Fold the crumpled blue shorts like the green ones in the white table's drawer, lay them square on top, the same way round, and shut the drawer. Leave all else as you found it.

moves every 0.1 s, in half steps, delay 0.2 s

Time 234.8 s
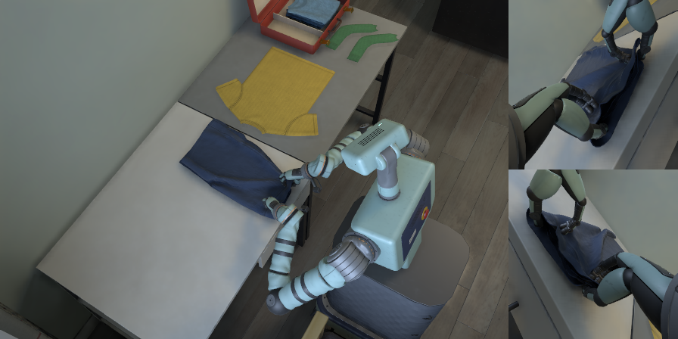C559 R511954506483599503403483520012t513529603i517552604m503556604e590938550 L493954478490598514562517423032t513481604i518437605m504437605e500938384

R501500498t500498501 Lm500501500
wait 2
R500500500t500499500i501502500 L504500497t500498500i500504500m500504500
Rt500497500i501503500m500501500 Lt501489498i499508499m500504499
Rt500495501i500505501m500502501 L503502499t502476493i499515496m500508497
Rt499494501m500503501 Lt503470488i499519493m500511496
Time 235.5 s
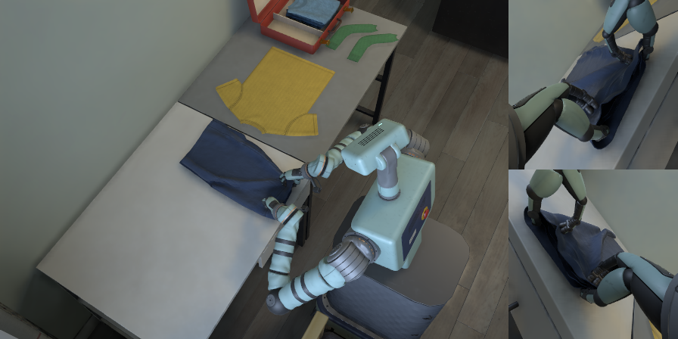C559 R511954506483599503403483520015t513527604i517553605m503555605e590938550 L494954478490599514562517423032t512483604i518439605m503439605e500938384

R503500499t499494501i500504501 Lt502481493i500513496m500508498
Rt499494500i500503500 Lt500496499i500505499m500504500
Rt500493500i500503500 Lt500500501i500503500m500501501
Rm500501500 L500500500t499502502i500502501
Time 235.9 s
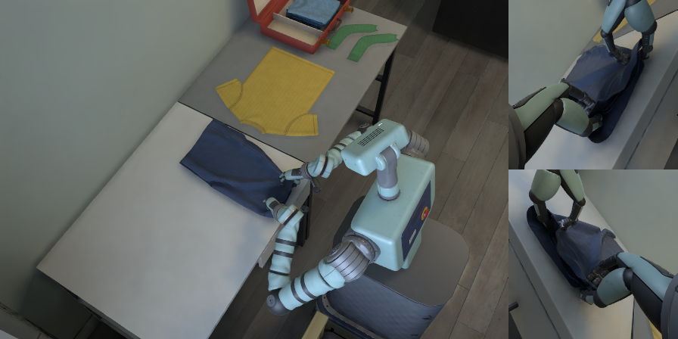C559 R511954506483599503403483520020t513524604i517557605m503558605e590938550 L494954478490598514562517423003t514464600i518450603m503447603e500938384

Rt500494501 Lt499503502i500501501m500501501
Ri501501500 Lt499503502i500500501
Rt500501501i500496500m500496500 Lt500502501i500499500
Rt500502501 Lt500503501i500497500m500499500
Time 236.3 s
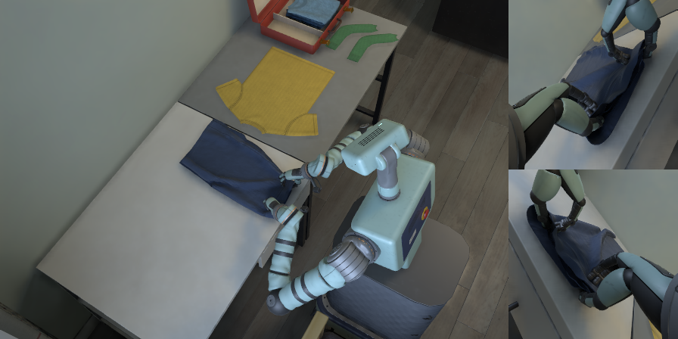C559 R511954506483599503403483520025t513521604i518559605m503558605e590938550 L494954478490598514562517423006t513469603i518451604m503448604e500938384

R502500501t500503500i500495500 L501498498t500505501i500496501m500498501
R500500500t501511497i500493498m500496499 Lt499505501i500496501
Rt502523492i499486495m500492497 Lt500505501i500496501
Rt502523491i499485495m500491497 L502500501t500504501
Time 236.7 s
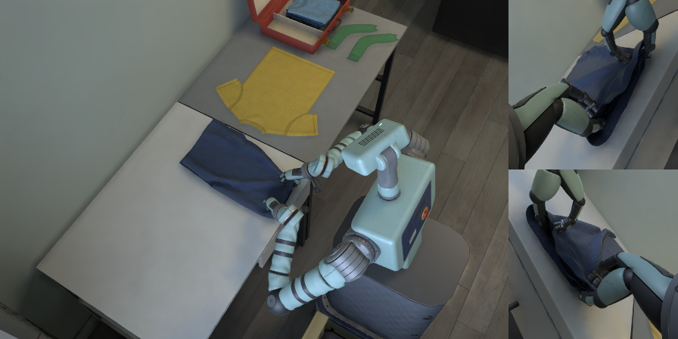C559 R511954506484599503403483520019t513524604i518555605m503555605e590938550 L494954478490598514562517423011t513472604i518449605m503447605e500938384

Rt501514495i500491497m500494498 Lt500504501i500497501m500499501
R503500499t501508497i500493498
Rt500504499i500495499m501496499 Lt500505501m500498500
R502502501t500502500i500497500m501497500
Rt499500501i500498500 Li501499500
